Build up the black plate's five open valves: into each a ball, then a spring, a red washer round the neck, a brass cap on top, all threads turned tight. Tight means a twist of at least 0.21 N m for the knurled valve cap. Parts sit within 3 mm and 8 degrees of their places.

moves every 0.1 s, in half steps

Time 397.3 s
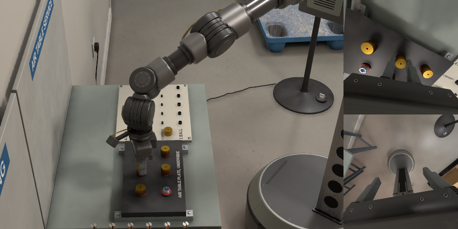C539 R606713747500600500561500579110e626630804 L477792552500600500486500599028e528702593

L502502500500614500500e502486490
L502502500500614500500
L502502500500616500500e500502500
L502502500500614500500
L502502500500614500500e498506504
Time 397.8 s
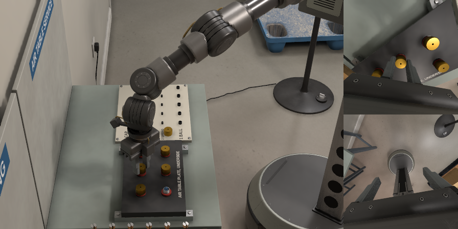C539 R606713747500600500561500579110e626630804 L477792552499600500579500562028e529700592

L502502502498614500500
L502502502498616500500e498502502
L502502502500614500500
L502502502500612500500e500506502
L502502502500614500500
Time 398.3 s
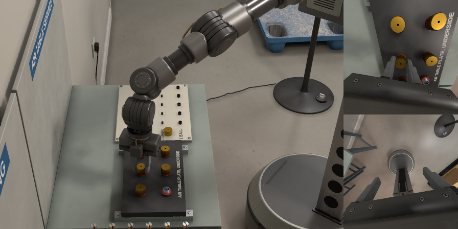C539 R606713747500600500561500579110e626630804 L477792552499600500593500463028e528700592

L502502502500614500500e500502500
L502502502500614498500
L502502502500614498500e500502502
L502502502500616500500e500504502
L504502500500614500500e498504502
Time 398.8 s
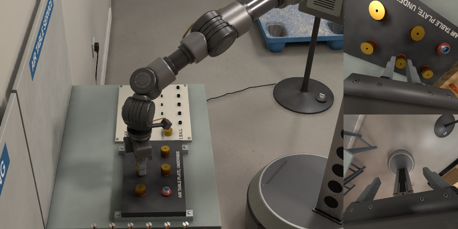C539 R606713747500600500561500579110e626630804 L477792552500600500514500401028e528700592

L504502500500614500500e500502500
L504502500500614500500e500502500
L502502500500614500500e500502500
L502502500500614500500e500502500
L502502500498614500500e500500500
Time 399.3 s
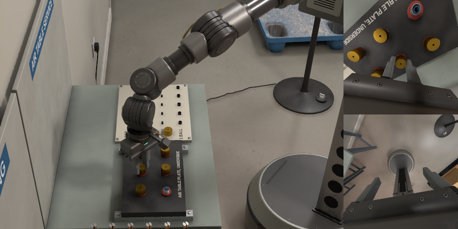C539 R606713747500600500561500579110e626630804 L477792552500600500422500438028e528700592

L502502500498616500500
L502502500500606500500
L502502500500568500500
hold
L502502500500504500500
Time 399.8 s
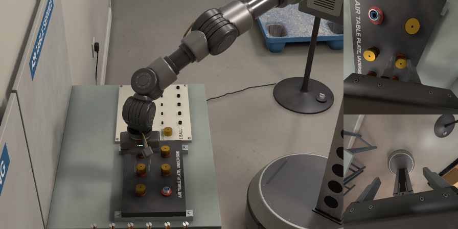C539 R606713747500600500561500579110e626630804 L477792552499600500400499495028e529698591

hold
hold
L500500500500500500500
hold
hold
hold
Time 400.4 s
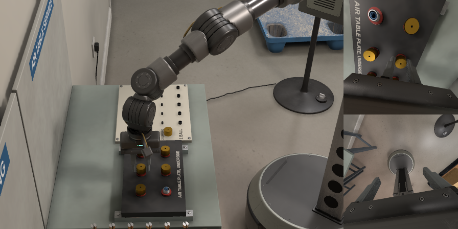C539 R606713747500600500561500579110e626630804 L477792552500600500400500496028e529698591

L502500500500474500510
L502502500500446500508
L502502500500420500500
L502500500500398500500
L500498500500386500500
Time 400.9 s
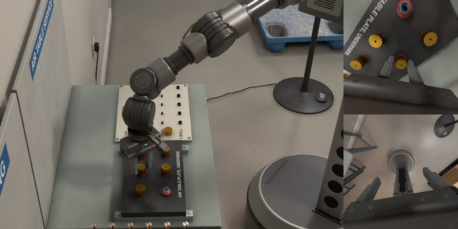C539 R606713747500600500561500579110e626630804 L477792552500600500423500436036e528701592

L500500500500386500500
L500500500500388500500
L500500500500386500500e498522514
L500500500500386500500
L502500500500386500500e502504500
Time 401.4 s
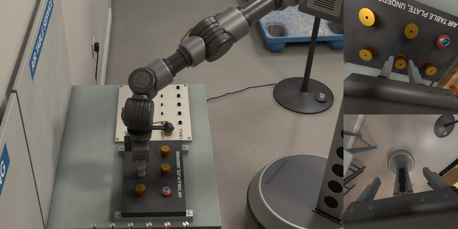C539 R606713747500600500561500579110e626630804 L477792552500600500516500401036e527707596

L502500500500386500500e500496498
L500498500500386500500e502496496
L500498500500386500500e500496498
L500500500500386500500
L500500500500384500500e500500500
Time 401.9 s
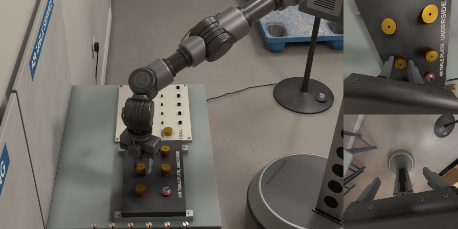C539 R606713747500600500561500579110e626630804 L477792552500600500594500465036e527707596

L500500500500386500500e500496498
L500498500500386500500e500496498
L500500500500386500500e500500500
L500500500500386500500
L502500500500386500500e500498498
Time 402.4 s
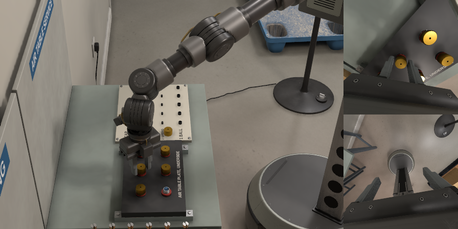C539 R606713747500600500561500579110e626630804 L477792552500600500578500563036e528707596

L502500502500384500500e500496498
L500498500500384500500e500496498
L500498500500384500500e500500500
L500500500500386500500e500502500
L500500500500386500500e500498498
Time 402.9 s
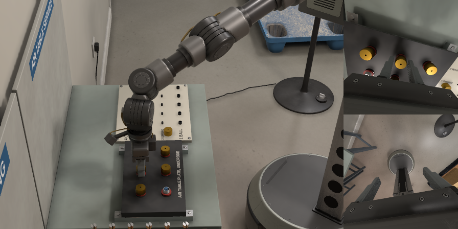C539 R606713747500600500561500579110e626630804 L477793552500600500484500599036e528707596

L500500500500386500500
L500498500500386502500e500500500
L502500502500392500500
L502498500500432500500
hold
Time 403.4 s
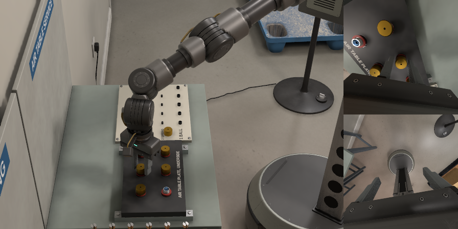C539 R606713747500600500561500579110e626630804 L477792552500600500417500555036e527708597

hold
hold
L500500500500524500485
L500500500500550500500e502486490
L500500500500580500500
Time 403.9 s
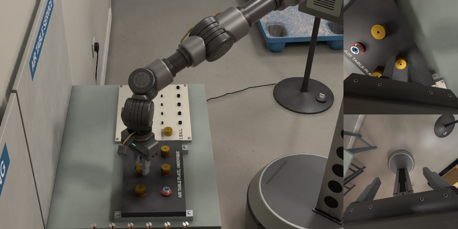C539 R606713747500600500561500579110e626630804 L477793552500600500432500574028e527707596

L502498500500600500500
L502498500500612500500
L502498500500616500500
L502498500500616500490
L502498500500614500500e502494496
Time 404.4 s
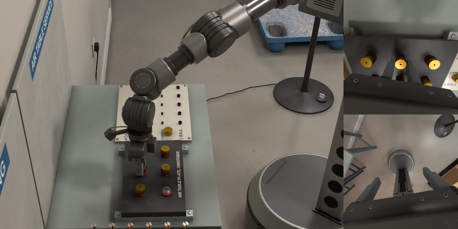C539 R606713747500600500561500579110e626630804 L477793552500600500528500596028e528701592

L502498500500614500500
L502498500500614500500e500504502
L502498500500614500500
L502498500498614500500e500502502
L502500500498614500500
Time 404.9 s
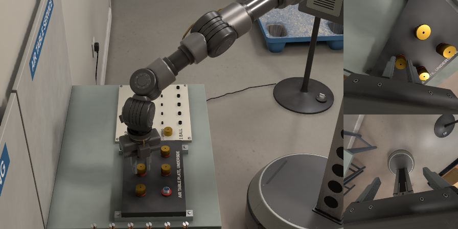C539 R606713747500600500561500579110e626630804 L477793552500600500597500525028e528701592

L502500500500614500500e500502500
L502500500500616500500e500502500
L502500500500614500500e498502502
L502500500500614500500e500500500
L502500500500614500500e500500500
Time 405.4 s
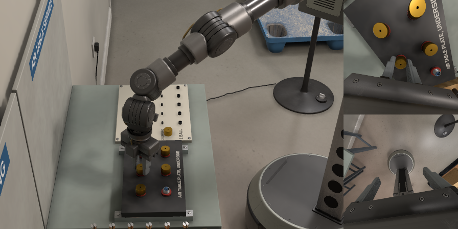C539 R606713747500600500561500579110e626630804 L477793552500600500570500428028e528701592

L502500500500614500500e500498498
L502500500500616500500e500500500
L502500500500616500500e500502500
L502500500500614500500e498502502
L502500500500614500500e500500500
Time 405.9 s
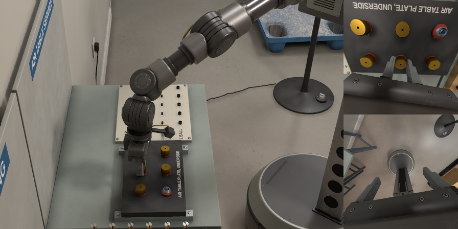C539 R606713747500600500561500579110e626630804 L477793552500600500474500403028e528701592

L502500500500616500500e500500500
L502500500500616500500e500502500
L502500500500614500500e500498498
L502500500500614500500e500496498
L502498500500608500500
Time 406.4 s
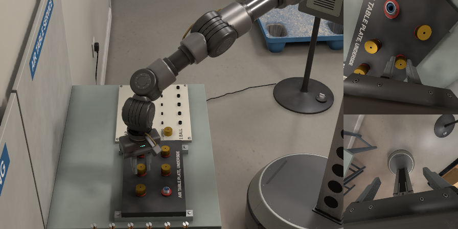C539 R606713747500600500561500579110e626630804 L477793552500600500404500474028e528700592

L502498500500570500500
hold
hold
hold
L502498500500476500510
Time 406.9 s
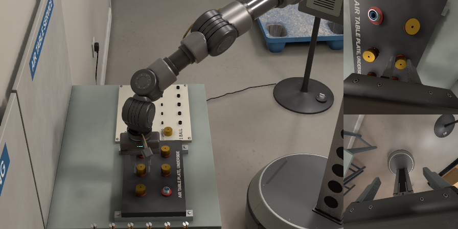C539 R606713747500600500561500579110e626630804 L477793552500600500400500493028e529699591

L502498500500450500508
L500498500500420500500
L500500502500398500500
L500500502500386500500
L500500502500386500500
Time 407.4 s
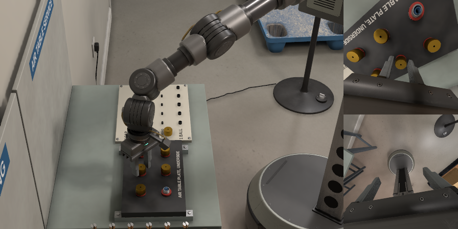C539 R606713747500600500561500579110e626630804 L477793552500600500438500421036e528704594

L500500500500386500500
L500500500500386500500e498514510
L500500500500386500500e500500500
L500500500500386500500
L500500500500386500500e500500500
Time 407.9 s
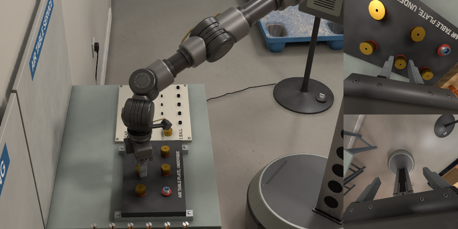C539 R606713747500600500561500579110e626630804 L477793552500600500536500407036e528707596

L500500500500384500500e500496498
L500498500500386500500e500496498
L502498500500386500500e498496500
L500498500500384500500e498500502
L500500500500384500500e500500500
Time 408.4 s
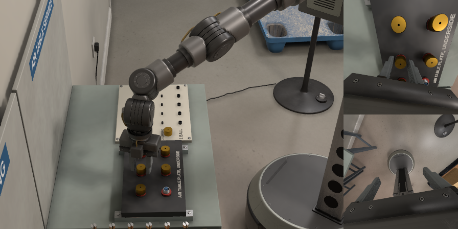C539 R606713747500600500561500579110e626630804 L477793552500600500599500485036e528707596

L500500500500386500500e500502502
L500500500500386500500e500500500
L500500500500386500500e500500500
L502500500500386500500e500500500
L502498500500386500500e500498500
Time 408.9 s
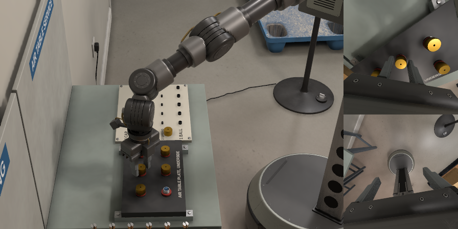C539 R606713747500600500561500579110e626630804 L477793552499600500563501578036e528707596

L502498502500384500500e500500500
L500498502500386500500e500500500
L500500500502384500500e500498498
L500500500502386500500e500500500
L500500500500386500500e500500500
